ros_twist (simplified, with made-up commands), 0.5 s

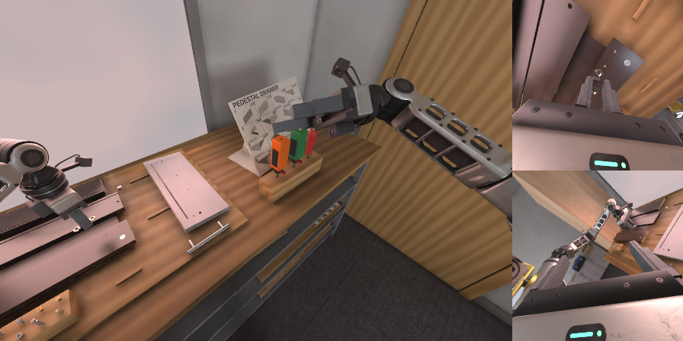R 429 -93 380, -15 98 -8, 77 7 -64, 110. L 457 402 111, 0 0 -100, -60 -80 0, 18. Base. Camera 124 -8 540, 75 -8 -66, -10 -99 0

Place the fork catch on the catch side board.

right_twist: {linear: {x: 0.000, y: 0.000, z: 0.000}, angular: {x: 0.00, y: 0.00, z: 0.00}}
right_gripper: {position: 0.110}
left_twist: {linear: {x: 0.023, y: -0.064, z: -0.021}, angular: {x: 0.00, y: 0.00, z: -0.59}}
left_gripper: {position: 0.000}
cmd_vel: {linear: {x: 0.000, y: 0.000}, angular: {z: 0.000}}
